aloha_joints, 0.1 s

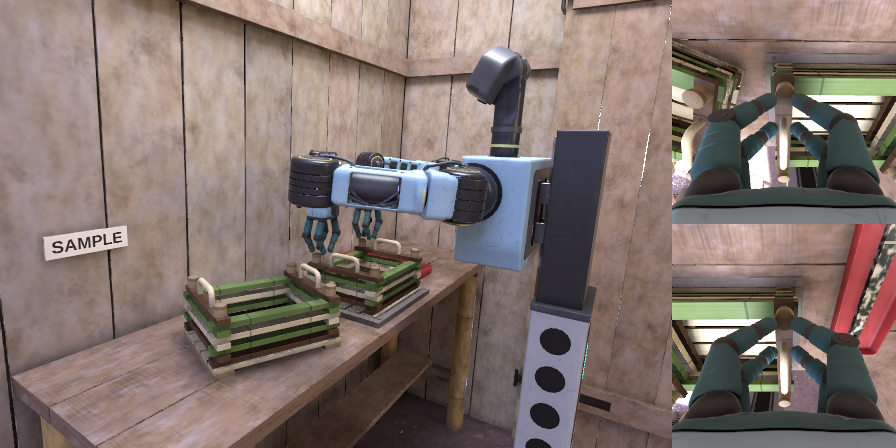R joints 89 37 -82 102 -90 97 -25, 464 -116 160, 0 0 -100, 0 -100 0, 14, tips 19 -15 131, 19 15 131, -19 15 131, -19 -15 131. L joints 94 38 -89 102 -86 93 -27, 466 124 161, 0 -1 -100, -1 -100 1, 14, tips 19 15 131, 19 -15 131, -19 -15 131, -19 15 131. Torso joints 639. Base. Camera -173 1026 437, 54 -82 -19, -83 -56 4
[1.645, 0.672, -1.552, 1.778, -1.502, 1.616, -0.469, 0.12, 0.019, 0.015, 0.131, 0.019, -0.015, 0.131, -0.019, -0.015, 0.131, -0.019, 0.015, 0.131, 1.545, 0.641, -1.437, 1.773, -1.568, 1.689, -0.436, 0.12, 0.019, -0.015, 0.131, 0.019, 0.015, 0.131, -0.019, 0.015, 0.131, -0.019, -0.015, 0.131, 0.639, 0.000, 0.000, 0.000]

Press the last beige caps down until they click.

[1.644, 0.673, -1.552, 1.782, -1.501, 1.616, -0.468, 0.13, 0.019, 0.015, 0.131, 0.019, -0.015, 0.131, -0.019, -0.015, 0.131, -0.019, 0.015, 0.131, 1.544, 0.644, -1.437, 1.780, -1.568, 1.689, -0.424, 0.13, 0.019, -0.015, 0.131, 0.019, 0.015, 0.131, -0.019, 0.015, 0.131, -0.019, -0.016, 0.131, 0.639, 0.000, 0.000, 0.000]
